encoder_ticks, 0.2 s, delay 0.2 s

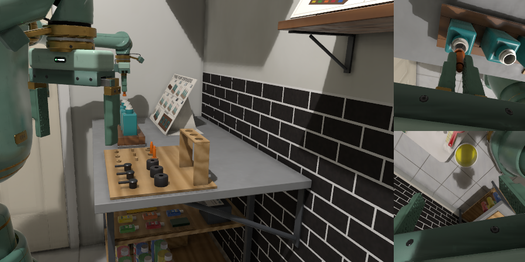R joints 57 61 -39 123 145 -149 43, 385 -314 257, -1 0 -100, -94 34 0, 110. L joints 106 99 -101 76 123 -106 -155, 293 693 214, 2 0 -100, 25 -97 1, 11. Torso joints 363. Base. Camera 536 -784 375, 6 97 -23, 100 -6 3
2698,2746,1608,3447,3694,351,2542,110,3250,3178,894,2916,3443,847,287,11,363,0,0,2048

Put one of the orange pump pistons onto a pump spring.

2699,2746,1607,3447,3694,351,2542,110,3245,3177,886,2923,3434,865,286,0,363,0,0,2048
